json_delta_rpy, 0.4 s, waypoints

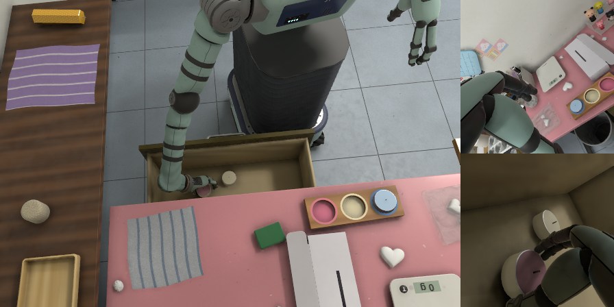R 390 -422 22, 14 2 -99, -9 100 1, 65, tips 13 0 104, 17 78 105, 3 78 105. L 468 15 826, 0 0 -100, -100 0 0, 81, tips 13 10 103, 18 -89 104, 3 -90 105. Base. Camera 817 -372 1364, -37 6 -93, 25 97 -4

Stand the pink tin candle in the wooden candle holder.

{"right": {"position": {"x": 0.1, "y": -0.2, "z": -0.1}, "rotation": {"roll": -0.1, "pitch": 0.4, "yaw": -0.4}, "grip": 0.70, "thumb": {"thumb_x": 0.0, "thumb_y": 5.1, "thumb_z": 0.0}, "index": {"index_x": 0.0, "index_y": -6.0, "index_z": 0.0}, "middle": {"middle_x": 0.0, "middle_y": -5.0, "middle_z": 0.0}}, "left": {"position": {"x": -0.5, "y": -0.2, "z": 0.2}, "rotation": {"roll": 0.3, "pitch": 0.1, "yaw": 0.0}}, "base": {"forward": -0.1, "left": 0.0, "turn_left": 0.0}}
